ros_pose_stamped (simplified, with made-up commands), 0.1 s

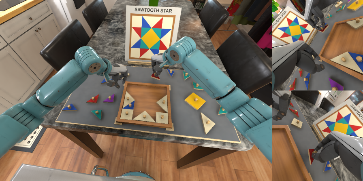R 589 -30 989, 2 0 -100, 88 48 2, 0, tips 15 35 124, 16 57 125, 7 45 63. L 501 132 980, 1 0 -100, -87 49 -1, 10, tips 15 -29 124, 16 -64 125, 7 -44 73. Base. Camera 123 10 1418, 62 8 -78, 13 -99 0
right_pose: {position: {x: 0.5886, y: -0.0298, z: 0.9890}, orientation: {x: 0.510, y: 0.860, z: 0.007, w: 0.007}}
right_gripper: {position: 0.0004}
right_thumb: {thumb_x: 0.0152, thumb_y: 0.0355, thumb_z: 0.1238}
right_index: {index_x: 0.0162, index_y: 0.0572, index_z: 0.1250}
right_middle: {middle_x: 0.0066, middle_y: 0.0445, middle_z: 0.0632}
left_pose: {position: {x: 0.5014, y: 0.1319, z: 0.9804}, orientation: {x: -0.503, y: 0.864, z: -0.002, w: 0.004}}
left_gripper: {position: 0.0101}
left_thumb: {thumb_x: 0.0153, thumb_y: -0.0288, thumb_z: 0.1242}
left_index: {index_x: 0.0157, index_y: -0.0641, index_z: 0.1252}
left_middle: {middle_x: 0.0067, middle_y: -0.0437, middle_z: 0.0726}
base: {forward: 0.0000, left: 0.0000, turn_left: 0.000}

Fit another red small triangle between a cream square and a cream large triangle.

right_pose: {position: {x: 0.5392, y: -0.0370, z: 0.9891}, orientation: {x: 0.462, y: 0.887, z: 0.008, w: 0.003}}
right_gripper: {position: 0.0006}
right_thumb: {thumb_x: 0.0161, thumb_y: 0.0472, thumb_z: 0.1198}
right_index: {index_x: 0.0180, index_y: 0.0463, index_z: 0.1209}
right_middle: {middle_x: 0.0065, middle_y: 0.0445, middle_z: 0.0630}
left_pose: {position: {x: 0.5396, y: 0.1590, z: 0.9811}, orientation: {x: -0.438, y: 0.899, z: -0.001, w: 0.003}}
left_gripper: {position: 0.0099}
left_thumb: {thumb_x: 0.0148, thumb_y: -0.0290, thumb_z: 0.1237}
left_index: {index_x: 0.0157, index_y: -0.0635, index_z: 0.1251}
left_middle: {middle_x: 0.0067, middle_y: -0.0438, middle_z: 0.0735}
base: {forward: -0.0002, left: 0.0001, turn_left: 0.000}
